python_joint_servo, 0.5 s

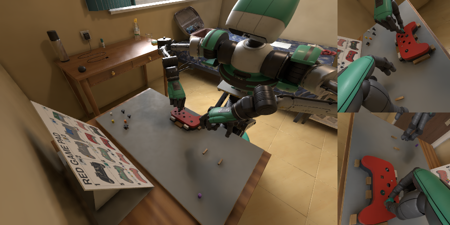R joints 90 73 -70 128 93 -60 -6, 455 -150 75, 0 0 -100, 51 86 0, 0, tips 15 37 125, 16 58 125, 6 45 63, -11 43 55, -22 42 51. L joints 113 52 -89 107 113 -62 -28, 503 73 117, 0 0 -100, -16 99 0, 78, tips 15 0 124, 24 -93 125, 6 -94 125, -10 -40 66, -21 -39 60. Torso joints 132. Base. Camera 913 213 564, -54 -52 -67, -68 73 -2
right.servo_j([1.565, 1.279, -1.215, 2.231, 1.624, -1.040, -0.111])
right.gripper.move(0.000)
right.move_thumb(0.015, 0.037, 0.125)
right.move_index(0.016, 0.058, 0.125)
right.move_middle(0.006, 0.045, 0.063)
right.move_ring(-0.011, 0.043, 0.055)
right.move_little(-0.022, 0.042, 0.051)
left.servo_j([1.974, 0.900, -1.552, 1.870, 1.964, -1.075, -0.494])
left.gripper.move(0.078)
left.move_thumb(0.015, 0.000, 0.124)
left.move_index(0.024, -0.093, 0.125)
left.move_middle(0.006, -0.094, 0.125)
left.move_ring(-0.010, -0.040, 0.066)
left.move_little(-0.021, -0.039, 0.060)
torso.move(0.132)
base.move(0.000, 0.000, 0.000)

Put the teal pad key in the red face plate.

right.servo_j([1.554, 1.284, -1.219, 2.231, 1.620, -1.030, -0.120])
right.move_thumb(0.016, 0.047, 0.121)
right.move_index(0.017, 0.049, 0.122)
right.move_ring(-0.010, 0.043, 0.055)
right.move_little(-0.022, 0.042, 0.050)
left.move_middle(0.006, -0.093, 0.125)
